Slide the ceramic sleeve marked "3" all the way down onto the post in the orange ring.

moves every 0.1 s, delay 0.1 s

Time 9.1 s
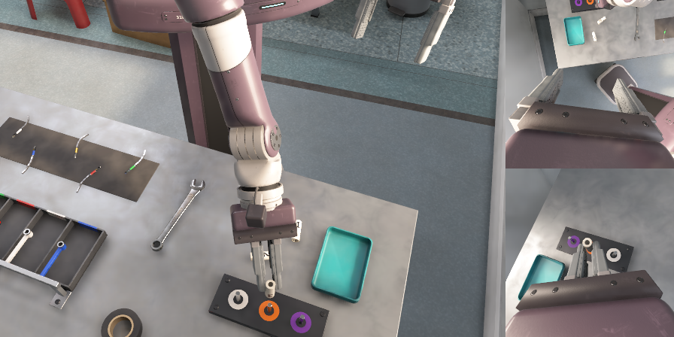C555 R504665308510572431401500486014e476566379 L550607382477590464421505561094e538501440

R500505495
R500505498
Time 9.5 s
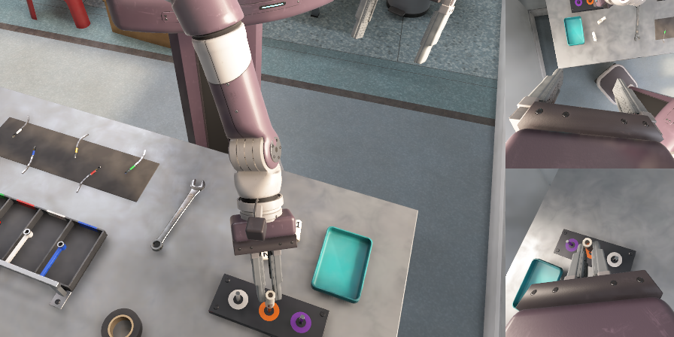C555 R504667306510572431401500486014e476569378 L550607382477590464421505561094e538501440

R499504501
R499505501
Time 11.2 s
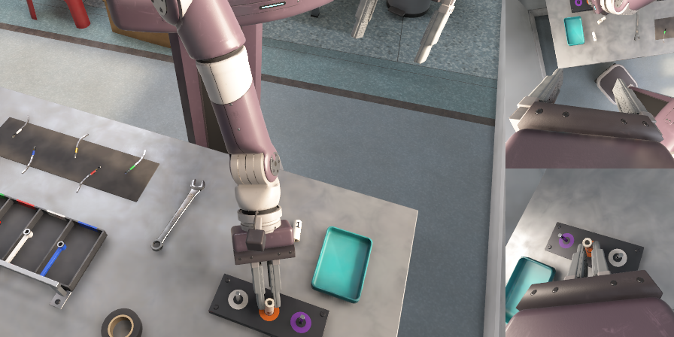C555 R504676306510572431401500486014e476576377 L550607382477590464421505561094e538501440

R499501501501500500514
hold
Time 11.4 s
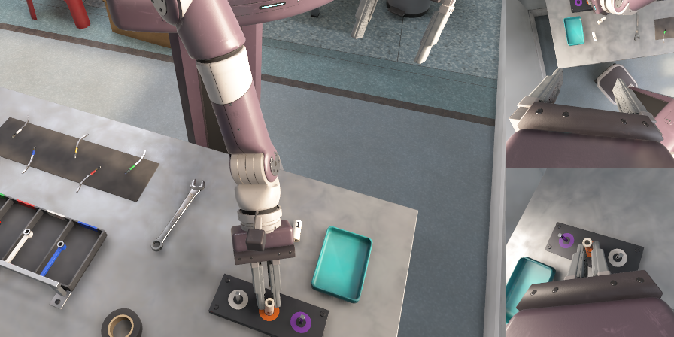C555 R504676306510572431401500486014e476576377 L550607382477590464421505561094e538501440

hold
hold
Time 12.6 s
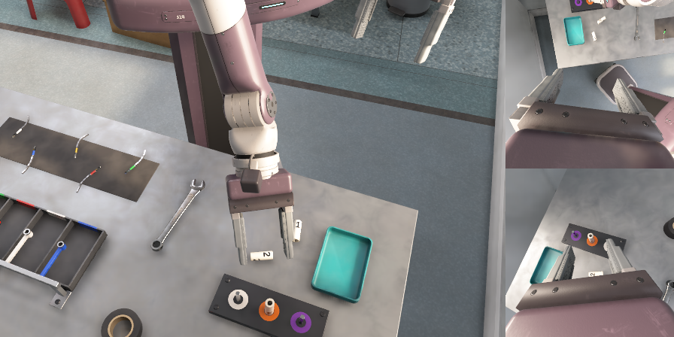C555 R502653319510572431401500486060e473553387 L550607382477590464421504561094e538501440

R498491509
hold
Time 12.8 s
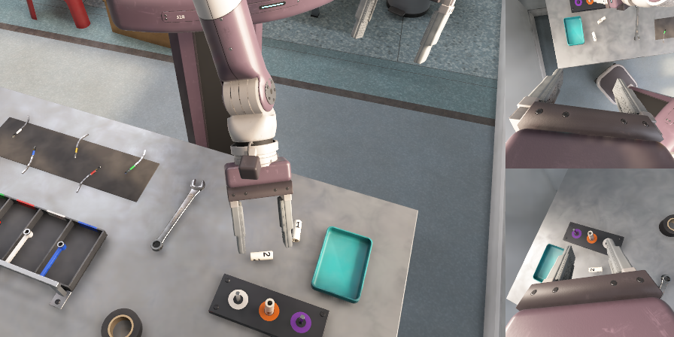C555 R502651321510572431401500486060e473551389 L550607382477590464421504561094e538501440

hold
hold
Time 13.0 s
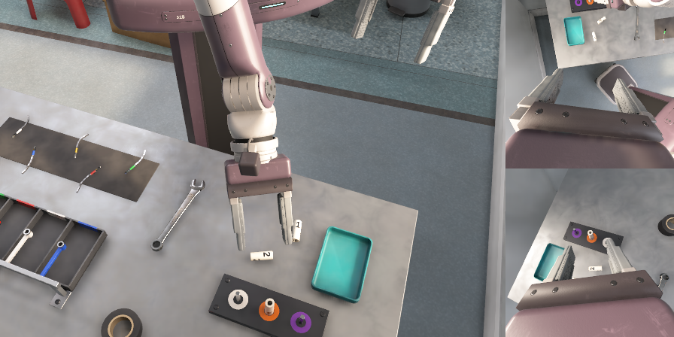C555 R502651321510572432401500486060e473551389 L550607382477590464421505561094e538501440

hold
hold
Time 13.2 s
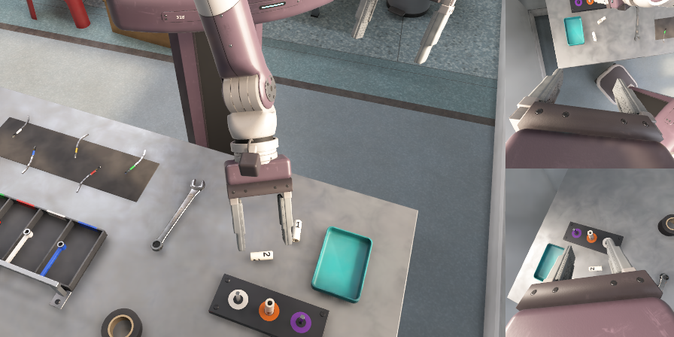C555 R502651321510572432401500486060e473551389 L550607382477590464421505561094e538501440

hold
hold
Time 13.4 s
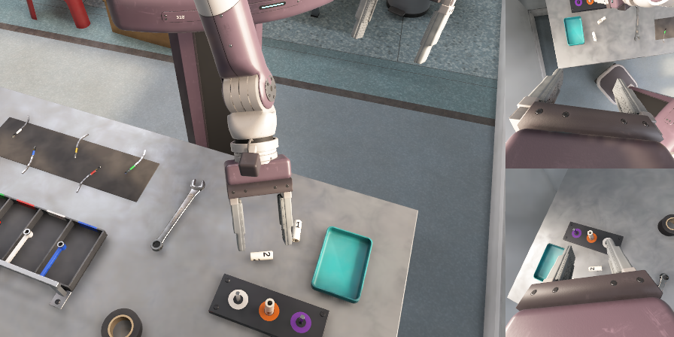C555 R502651321510572432401500486060e473551389 L550607382477590464421505561094e538501440

hold
hold
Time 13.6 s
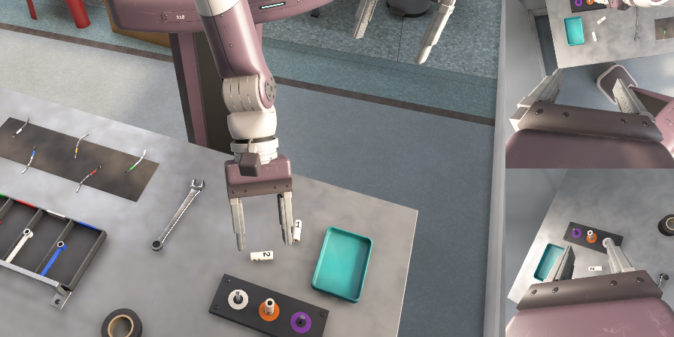C555 R502651321510572432401500486060e473551389 L550607382477590464421505561094e538501440

done
